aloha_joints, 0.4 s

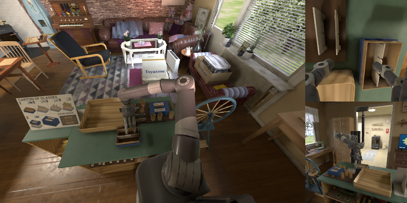R joints 32 75 72 104 135 -87 99, 544 158 111, -17 0 -99, -97 16 16, 93, tips 0 -66 176, 30 122 160, 0 51 178, -30 125 157. Torso joints 866. Base. Camera 32 133 915, 63 -20 -75, -29 -96 0
[0.557, 1.310, 1.253, 1.807, 2.358, -1.514, 1.728, 0.61, 0.000, -0.066, 0.176, 0.030, 0.122, 0.160, 0.000, 0.051, 0.178, -0.030, 0.125, 0.157, 0.866, 0.000, 0.000, 0.000]

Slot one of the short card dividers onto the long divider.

[0.553, 1.310, 1.246, 1.708, 2.412, -1.582, 1.662, 0.40, 0.000, -0.051, 0.176, 0.030, 0.124, 0.157, 0.000, 0.032, 0.178, -0.030, 0.124, 0.157, 0.866, 0.000, 0.000, 0.000]
